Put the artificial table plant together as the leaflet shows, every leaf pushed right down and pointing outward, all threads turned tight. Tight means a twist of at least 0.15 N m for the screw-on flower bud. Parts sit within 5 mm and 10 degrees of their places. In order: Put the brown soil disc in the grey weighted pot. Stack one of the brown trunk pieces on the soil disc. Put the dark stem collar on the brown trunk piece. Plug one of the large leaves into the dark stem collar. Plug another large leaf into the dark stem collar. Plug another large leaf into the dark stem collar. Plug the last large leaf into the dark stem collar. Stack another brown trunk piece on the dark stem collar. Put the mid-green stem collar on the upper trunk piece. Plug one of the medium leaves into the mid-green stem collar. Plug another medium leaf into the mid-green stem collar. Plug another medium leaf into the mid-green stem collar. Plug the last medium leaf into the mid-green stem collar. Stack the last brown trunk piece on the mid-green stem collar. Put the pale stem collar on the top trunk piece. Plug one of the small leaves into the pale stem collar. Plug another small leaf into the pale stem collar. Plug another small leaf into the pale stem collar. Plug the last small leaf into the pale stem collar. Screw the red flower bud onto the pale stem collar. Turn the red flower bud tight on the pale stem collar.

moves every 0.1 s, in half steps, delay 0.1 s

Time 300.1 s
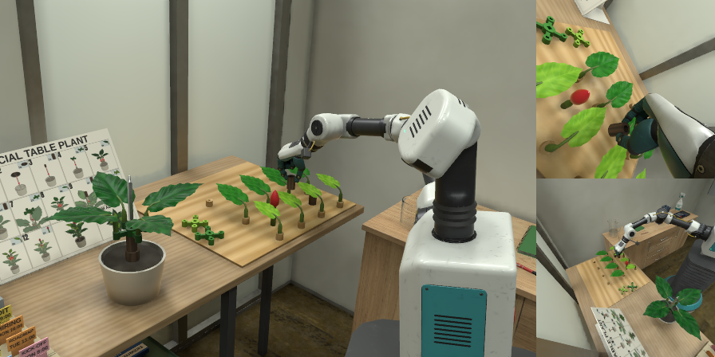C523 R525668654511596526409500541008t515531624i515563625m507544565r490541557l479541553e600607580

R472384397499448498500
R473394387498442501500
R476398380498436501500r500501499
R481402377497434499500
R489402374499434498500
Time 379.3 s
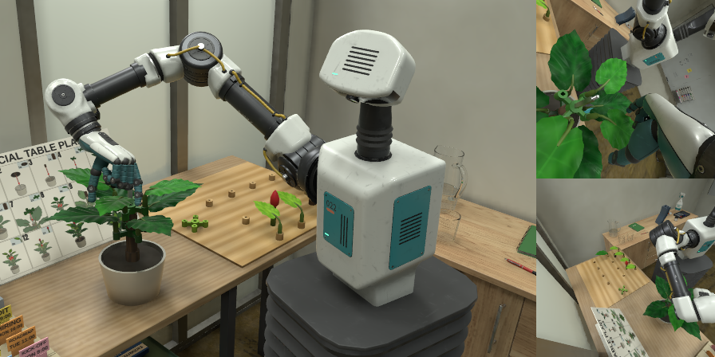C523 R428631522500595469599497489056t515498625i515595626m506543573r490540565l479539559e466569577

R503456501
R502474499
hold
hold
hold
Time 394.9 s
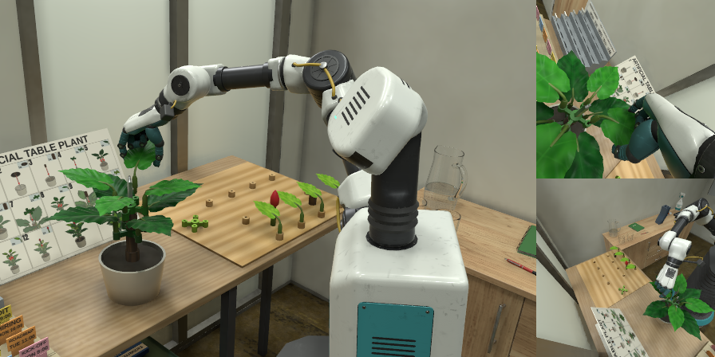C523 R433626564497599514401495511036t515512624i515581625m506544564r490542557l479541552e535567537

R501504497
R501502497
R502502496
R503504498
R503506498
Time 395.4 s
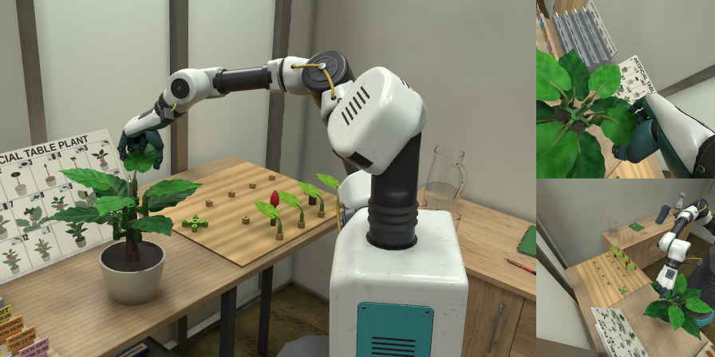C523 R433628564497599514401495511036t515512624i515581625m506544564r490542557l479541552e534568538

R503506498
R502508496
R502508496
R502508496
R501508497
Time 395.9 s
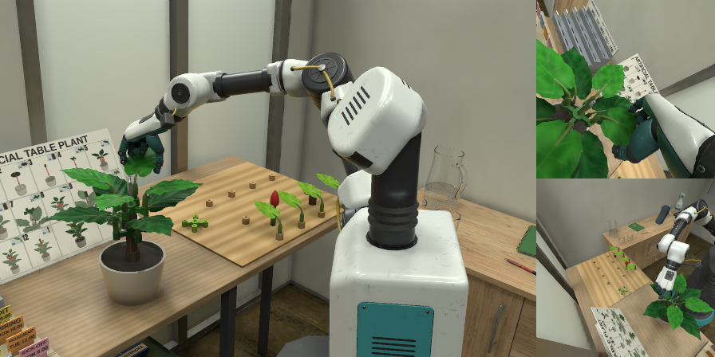C523 R433630564497599514401495511036t515512624i515581625m506544564r490542557l479541552e534569538

R501508497
R502506496
R503502498
hold
hold
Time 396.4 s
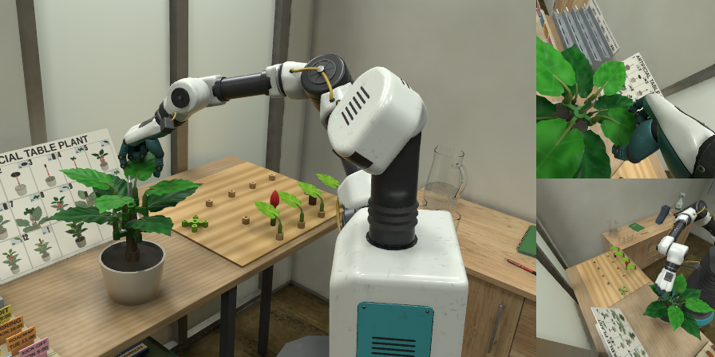C523 R433633564497599514401495511036t515512624i515581625m506544564r490542557l479541552e534570539

R502496496
hold
Rt500503500i500497500
Rt501500500i500499500
Rt500498500i500502500
Rt500496500i500504500
Rt500490500i500511500m500500502r500500502l500500502
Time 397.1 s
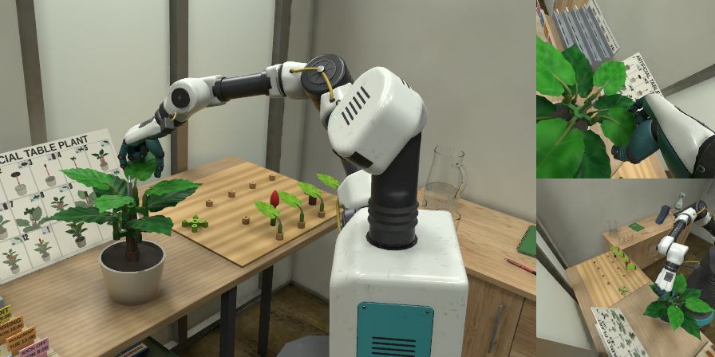C523 R433633564497599514401495511039t515509624i515583625m506544564r490542557l479541552e534570539

Rt500487500i500514500m500499506l500499502
Rt500492500i500509500m500500506r500498506l500498505
Rm500500506
Ri500499500m500500504r500500503l501499504
Rr500500502
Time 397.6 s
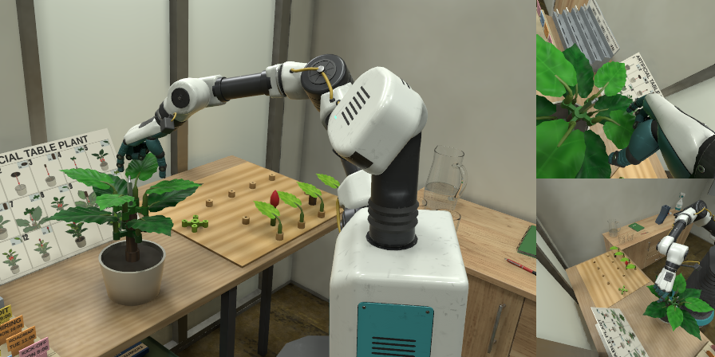C523 R433633564497599514401495511057t515498624i515596625m506544572r490540563l478539557e534570539

R502486496r500500502
R502466496m500500501l500500501
R506440506502500499500r500500502
R510420520r500500501
R516422533502498499500
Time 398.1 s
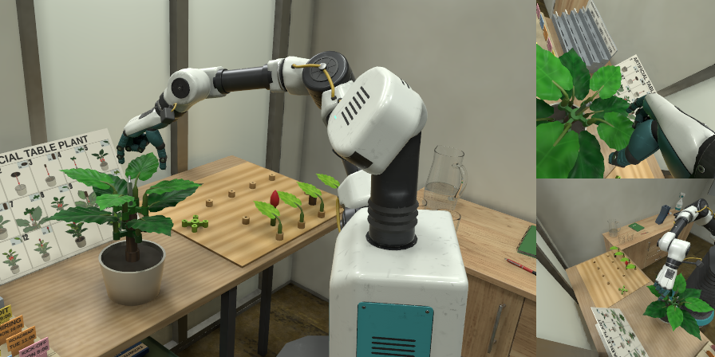C523 R433626565497599514401496511056t515498624i515595625m506543574r490540566l478539559e535568538

R520444539
R519472533502498499500
hold
hold
R502496496
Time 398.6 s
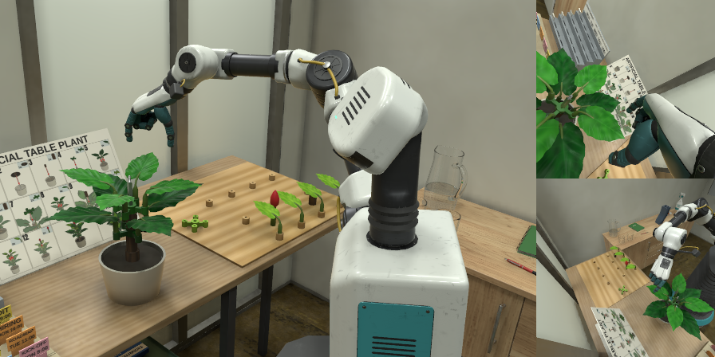C523 R436617572498599515401496510056t515498624i515595625m506544574r490540566l478539559e536567538

hold
B500499499
B503495491
B508487477
B513477461
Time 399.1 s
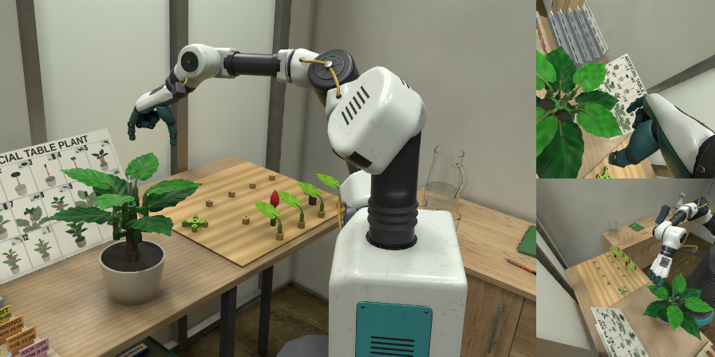C523 R439616575498599515401496511056t515498624i515595625m506544574r490540566l478539559e537567539

B517468447
B519461436
B521458431
B521458431
B520461435
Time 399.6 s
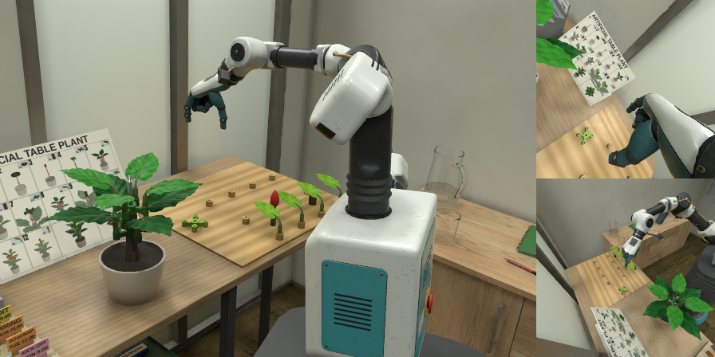C523 R469617618501599515406496533056t515498624i515595625m506544574r490540566l478539559e555568559

B517466443
B513474456
B509483471
B504493487
hold
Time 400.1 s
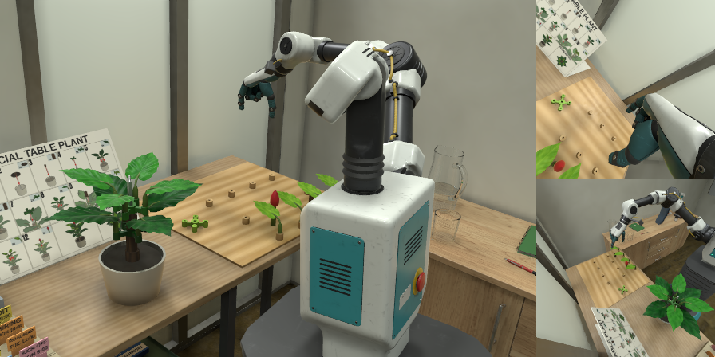C523 R498617644503599514412496548056t515498624i515595625m506544574r490540566l478539559e576567573

hold
hold
hold
hold
hold
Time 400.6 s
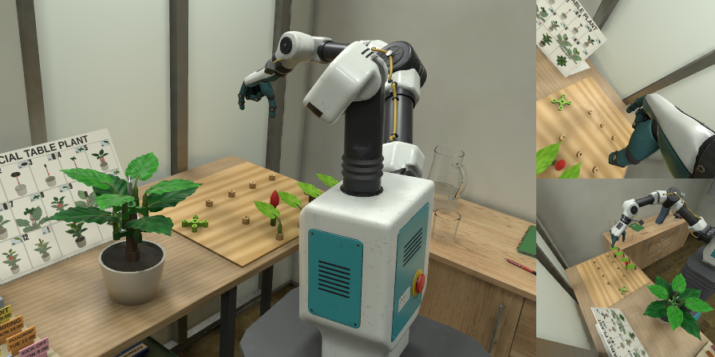C523 R497617644504599515412496548056t515498624i515595625m506544574r490540566l478539559e576567573

hold
hold
R511506502t500513500i500487500
R526520512502498499500
R546538523503498498500t500512500i500488500
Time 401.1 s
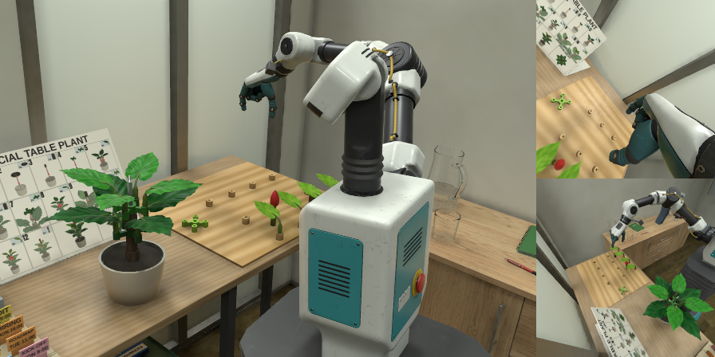C523 R498618644504599515412496548046t515505624i514587625m506544574r490540566l478539559e576568573

R561552532505496497500t500511500i500488500
R576568542504496495500t500511500i500490500
R585578548504496495500i500495500
R592582551506496494500t500502500i500497500
R592584551507496493500t500502500
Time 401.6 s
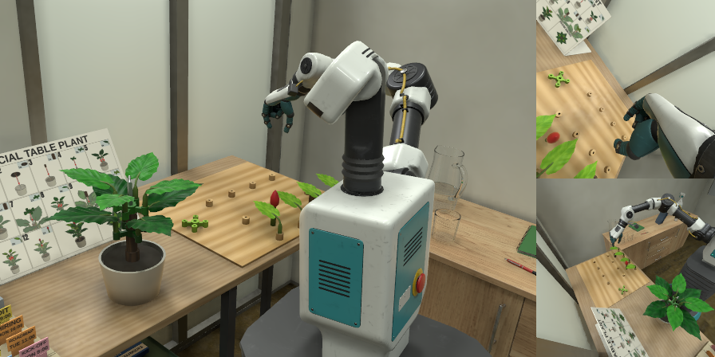C523 R515633655506598518411498545023t515520624i515574625m506543574r490540566l478539559e585579578

R592582551507498493500i501495499m500500499r500500499
R593584550506500494500i500499500m500500501r500499500
R593584550507500496500t501504500i501496500m500500499r500500499
R587584547507500496500t501500500i500501500m500500501r500500501
R567584535t500499500i500501500
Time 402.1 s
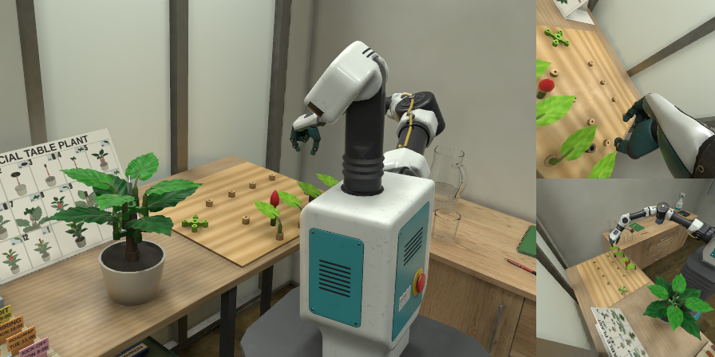C523 R537655668510597523410499543019t515523624i516570625m506543574r490540565l478539559e593596581

R543582520503500498500
R520570506503500498500
R506548498
R501524494
hold
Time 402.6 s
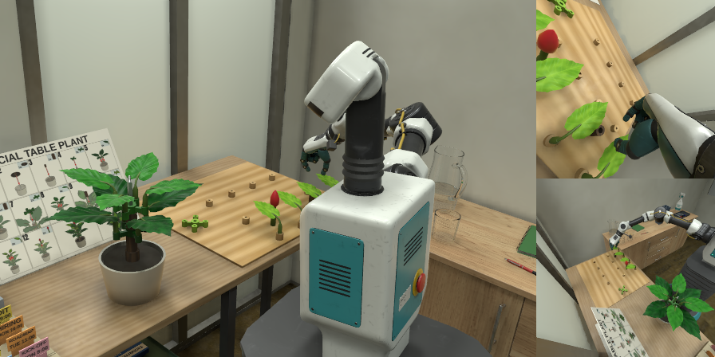C523 R545672673512596525410500543021t515521624i515572625m506543575r490540566l478539559e592603583

hold
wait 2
R500494493
R499492491
hold
hold
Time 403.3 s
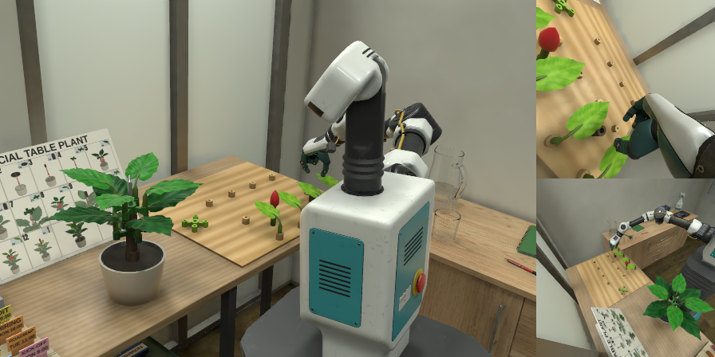C523 R545673673512596525410500543021t515521624i515572625m506543575r490540566l478539559e592604583

R500494493
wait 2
R502508492
R502524492499500498500
R502542492
R501548494
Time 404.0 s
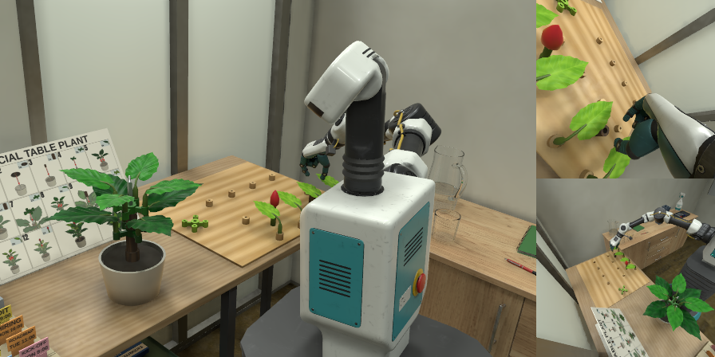C523 R545676672512596525410500543021t515521624i516572625m506543575r490540566l478539559e592604583

R501546494
R501536494
R501518494
hold
hold
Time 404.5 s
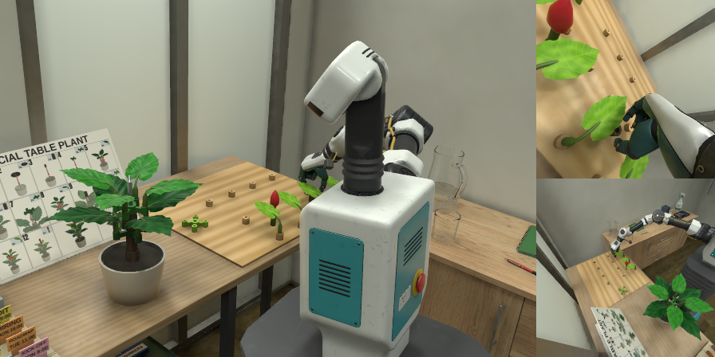C523 R545686673513596524410501543021t515521624i515572625m506543575r490540566l478539559e588606584

hold
hold
R500504493501502502500
R501516494
R503524493
R501524494
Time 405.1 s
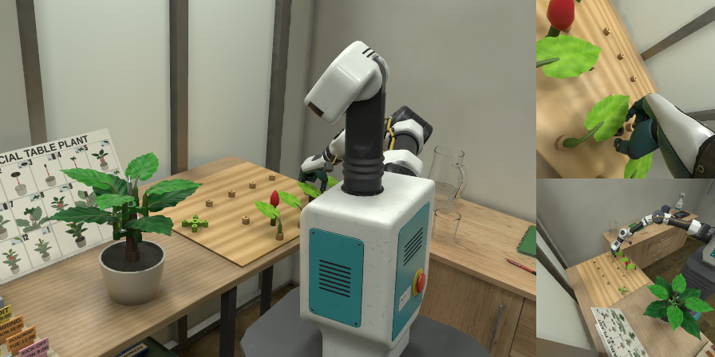C523 R545689673512596525410500544021t515521624i515572625m506543575r490540566l478539559e588607584

R501512494
R501502494
R501494494
hold
hold
Rt500505500i499496500
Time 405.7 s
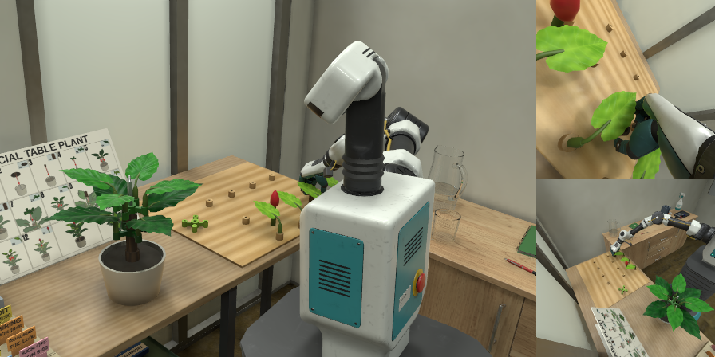C523 R545692673512596525410500544021t515521624i515572625m506543575r490540566l478539559e586607585

hold
Rt500505500i500496500
Rt500504500i500495500
Rt500504500i500495500
Rt500504500i500495500
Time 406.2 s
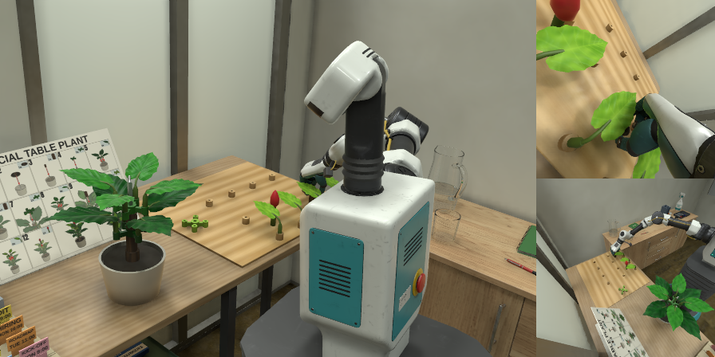C523 R545692673512596525410500544013t515527624i515567625m506543575r490540566l478539559e586607585

Rt500504500i501495500
Rt500507498i501492498m500500499r500500499
Rt501515495i502484495m500500497r500500497l501501498
Rt502522492i503478491
R501486494i504479492m500500497r500500497l501501497
R501470494t502523492i504478491m500500497r500500497
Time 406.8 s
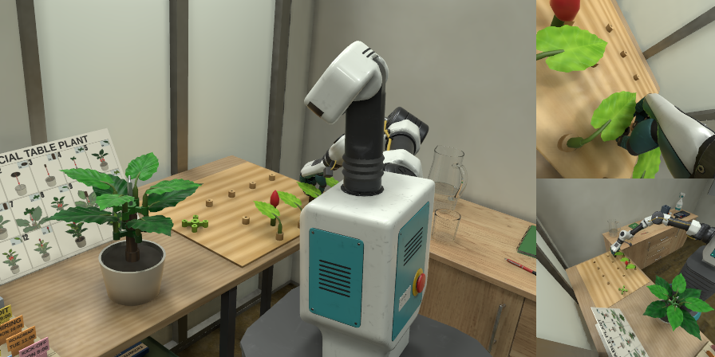C523 R545692673512596525410500544008t515530624i515563625m506543573r490540564l479539558e586607585

R501450494m500500497r500500497l500500498
R501434494m500500497r500500497l500500498
R500420493
R500410493m500500497r500501497l500501498
R492398488500498500500
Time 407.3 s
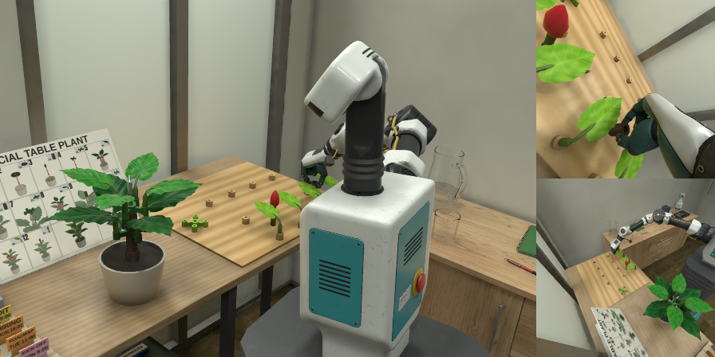C523 R545681673512596525410500544008t515530624i515562625m506544568r490540560l479540554e590605583

R475384480500494500500m500500497r500501498l500501498
R451382467500490500500
R424392451499486498500m500501498r500501498l500501498
R406406434499482498500
R402412425500480500500
